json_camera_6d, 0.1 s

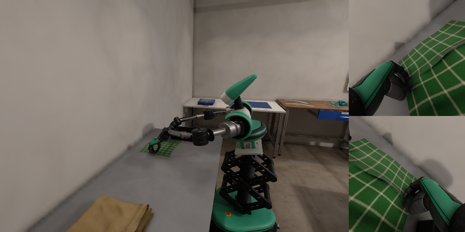R -84 222 1595, -4 96 29, -95 -13 27, 6, tips 16 40 122, 21 59 124, 4 62 124, -12 60 122, -28 62 110. L -155 286 1387, -5 95 30, 95 13 -28, 8, tips 16 -38 121, 21 -59 123, 4 -62 124, -13 -62 122, -28 -64 109. Base. Camera 681, -1 -96 -29
{"right": {"position": [-0.084, 0.222, 1.595], "rotation": [-0.296, 0.268, -0.917, -0.954, -0.126, 0.271], "gripper": 0.006, "thumb": [0.016, 0.040, 0.122], "index": [0.021, 0.059, 0.124], "middle": [0.004, 0.062, 0.124], "ring": [-0.012, 0.060, 0.122], "little": [-0.028, 0.062, 0.110]}, "left": {"position": [-0.155, 0.286, 1.387], "rotation": [0.302, -0.272, 0.914, 0.952, 0.132, -0.275], "gripper": 0.008, "thumb": [0.016, -0.038, 0.121], "index": [0.021, -0.059, 0.123], "middle": [0.004, -0.062, 0.124], "ring": [-0.013, -0.062, 0.122], "little": [-0.028, -0.064, 0.109]}, "base": [0.000, 0.000, 0.000]}

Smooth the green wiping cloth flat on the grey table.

{"right": {"position": [-0.084, 0.225, 1.596], "rotation": [-0.296, 0.269, -0.917, -0.954, -0.124, 0.272], "gripper": 0.011, "thumb": [0.015, 0.036, 0.124], "index": [0.021, 0.060, 0.124], "middle": [0.004, 0.063, 0.125], "ring": [-0.012, 0.057, 0.122], "little": [-0.027, 0.060, 0.110]}, "left": {"position": [-0.155, 0.287, 1.387], "rotation": [0.303, -0.271, 0.914, 0.952, 0.134, -0.276], "gripper": 0.008, "thumb": [0.015, -0.036, 0.123], "index": [0.021, -0.059, 0.124], "middle": [0.004, -0.061, 0.125], "ring": [-0.013, -0.059, 0.122], "little": [-0.028, -0.061, 0.109]}, "base": [0.000, 0.000, 0.000]}
